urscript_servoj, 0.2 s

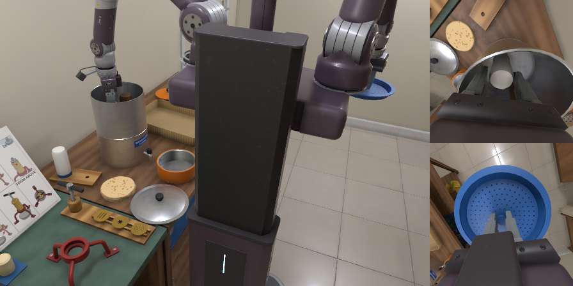R joints 13 23 33 99 1 10 -1, 462 -280 1122, 24 -5 -97, -22 -98 0, 21. L joints 83 45 30 88 1 16 -132, 106 574 1009, 0 0 -100, 74 67 0, 58. Torso joints 942. Base. Camera -796 -174 1579, 79 29 -54, 37 -93 3
servoj([0.2277, 0.4052, 0.5735, 1.7359, 0.0133, 0.1804, -0.0204]) # right
rq_move(198) # right
servoj([1.4564, 0.7937, 0.5227, 1.5371, 0.0096, 0.2843, -2.3021]) # left
rq_move(99) # left
set_torso([0.942])
set_base([0.000, 0.000, 0.0000])

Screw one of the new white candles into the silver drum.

servoj([0.2282, 0.4046, 0.5732, 1.7362, 0.0140, 0.1807, -0.0217]) # right
rq_move(211) # right
servoj([1.4598, 0.7887, 0.5240, 1.5405, 0.0193, 0.2798, -2.3173]) # left
rq_move(82) # left
set_base([0.000, 0.000, 0.0002])
